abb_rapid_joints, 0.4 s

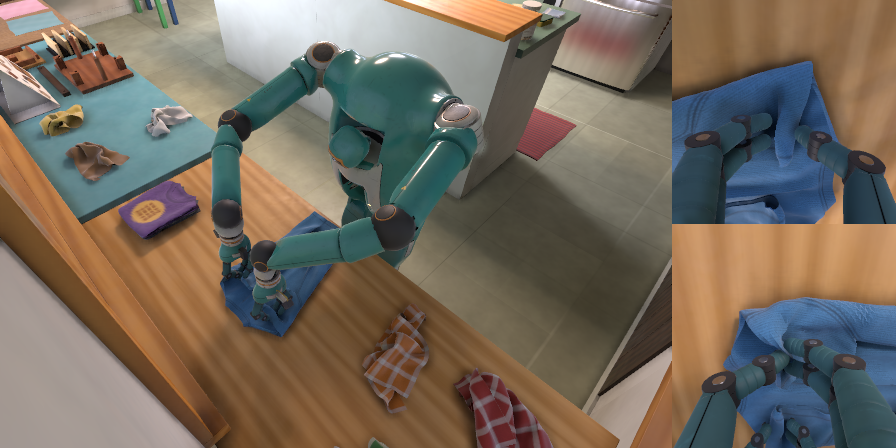R joints 78 26 -72 67 -106 80 51, 535 -46 826, 6 1 -100, -99 -9 -6, 0, tips 0 -4 141, 12 8 145, -12 7 145. L joints 86 34 -94 70 -91 64 55, 540 100 802, 7 0 -100, 100 -1 7, 22, tips 0 19 144, 12 -20 145, -12 -20 145. Torso joints 487. Base. Camera 789 613 1761, -46 -48 -74, -72 69 0
T_ROB_R: MoveAbsJ [78.1,26.1,-71.6,67.2,-105.9,79.7,51.0], vmax, fine, tool0;
T_ROB_R: g_MoveTo 0.0;
T_ROB_R: Set_thumb [0.0,-3.6,141.5];
T_ROB_R: Set_index [11.5,7.8,145.2];
T_ROB_R: Set_middle [-11.5,6.8,144.8];
T_ROB_L: MoveAbsJ [86.0,33.5,-93.7,70.3,-91.3,63.8,55.1], vmax, fine, tool0;
T_ROB_L: g_MoveTo 22.0;
T_ROB_L: Set_thumb [0.0,19.2,143.6];
T_ROB_L: Set_index [11.5,-19.7,145.4];
T_ROB_L: Set_middle [-11.5,-20.0,145.3];
Set_torso [486.6];
Set_base [0.0,0.0,0.0];

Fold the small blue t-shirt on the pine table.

T_ROB_R: Set_thumb [0.0,16.1,129.3];
T_ROB_R: Set_index [11.5,-11.4,134.8];
T_ROB_R: Set_middle [-11.5,-11.2,135.6];
T_ROB_L: MoveAbsJ [86.0,34.2,-93.9,72.2,-91.8,63.6,56.4], vmax, fine, tool0;
T_ROB_L: g_MoveTo 9.1;
T_ROB_L: Set_thumb [0.0,9.1,140.1];
T_ROB_L: Set_index [11.5,-10.7,143.2];
T_ROB_L: Set_middle [-11.5,-11.5,143.1];
Set_base [-0.3,0.0,0.0];
